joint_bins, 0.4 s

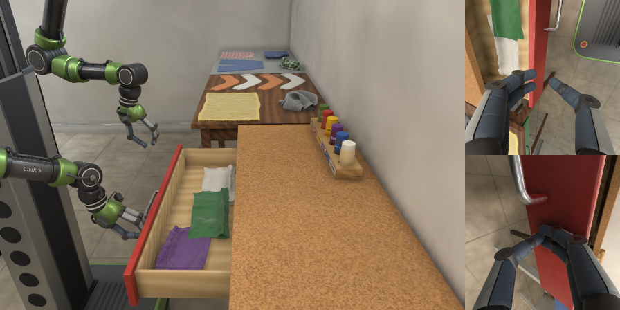R joints -49 -31 90 -12 -51 56, 288 -134 734, 79 0 -61, 61 0 79, 0, tips 0 -5 144, 12 3 146, -12 3 146. L joints -18 -37 127 6 -107 19, 238 176 883, 38 0 -93, -93 0 -38, 19, tips 0 19 145, 12 -17 146, -12 -17 146. Torso joints 735. Base. Camera 591 -892 1369, -5 89 -45, 100 4 -2

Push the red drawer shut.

147 134 123 128 134 110 0 128 128 128 128 128 128 128 128 128 128 129 128 128 127 128 38 128 128 128 128 128 128 128 128 128 128 128 128 128
